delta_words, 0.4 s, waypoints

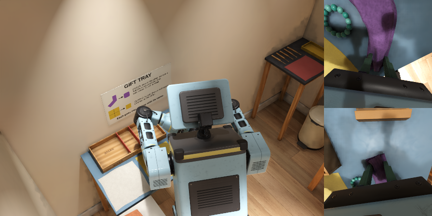R 80 1604 1288, 0 100 0, 76 0 65, 32. L 148 1602 1110, 0 100 0, 97 0 -23, 32. Base. Camera 1623, -2 73 68, 100 3 0

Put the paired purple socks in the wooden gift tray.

R right 12 up 44 away 1 tipaway 0 L up 14
